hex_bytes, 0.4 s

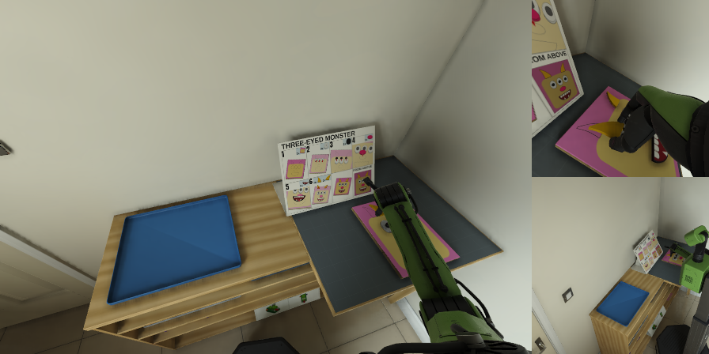R 438 622 429, 0 99 15, 94 -5 34, 19, tips 15 20 125, 15 66 126, 7 44 67, -10 41 59. Base. Head -7 46. Camera 709, 0 72 70, 100 0 0

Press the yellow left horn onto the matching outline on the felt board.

7F58B384D8017F7836F4E800800800800800800800800800800800800800800800800800
